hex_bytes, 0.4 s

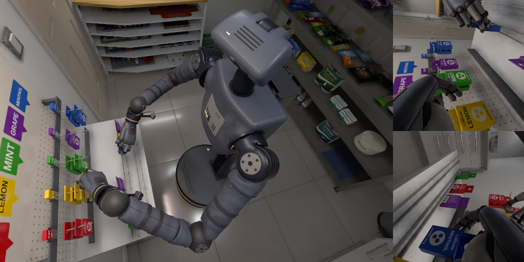R -292 823 348, -68 70 -22, 31 1 -95, 48, tips 15 15 125, 24 78 126, 6 78 125, -10 40 63, -21 39 56. L -335 711 120, -69 70 -21, 30 0 -95, 62, tips 15 -8 124, 24 -85 126, 6 -85 125, -10 -41 63, -22 -40 57. Base. Camera 948, 8 88 47, 100 -9 0

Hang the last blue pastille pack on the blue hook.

54E53C5A981C81680AA918008008008008008008008008008027FE7DE7F98017ECB048D06697EC7F97EA59280080080080080080080080080080180380E804806811800800800
